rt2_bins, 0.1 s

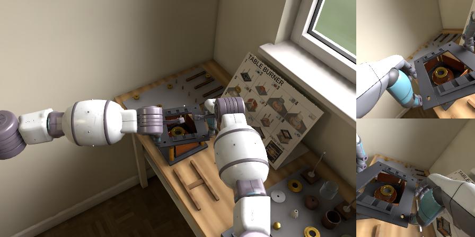R 879 -444 157, 1 6 -100, 97 25 3, 58, tips 21 19 153, 34 98 155, 9 97 155. L 799 -244 152, 4 -3 -100, -88 -48 -2, 59, tips 20 -18 153, 30 -97 155, 6 -97 155. Base. Camera 72 -492 1100, 65 14 -75, 21 -98 0

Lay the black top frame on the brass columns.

0 136 131 128 128 128 134 128 128 128 128 128 128 128 128 128 128 130 128 128 128 129 136 132 129 127 128 128 128 128 128 128 128 128 128 128
